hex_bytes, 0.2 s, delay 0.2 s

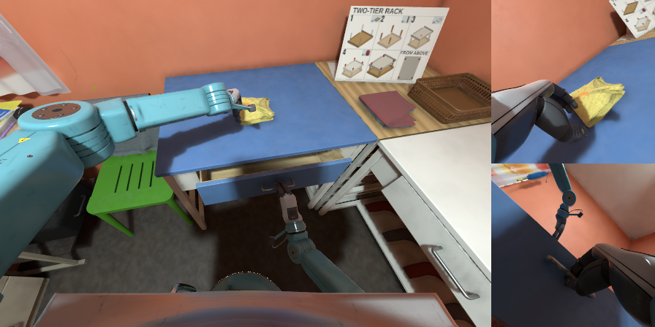R 121 593 310, -18 35 92, -6 -94 34, 0, tips 16 43 123, 21 50 124, 5 45 124. L -24 432 528, 21 95 22, 3 22 -98, 40, tips 15 -19 125, 21 -74 125, 4 -74 125. Base. Head 0 55. Camera 1290, 0 82 57, 100 0 0

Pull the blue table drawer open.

8097A06F2800800800FFF800800800800800800800800800800800800800800800939800800800800800800800800800800800800800800
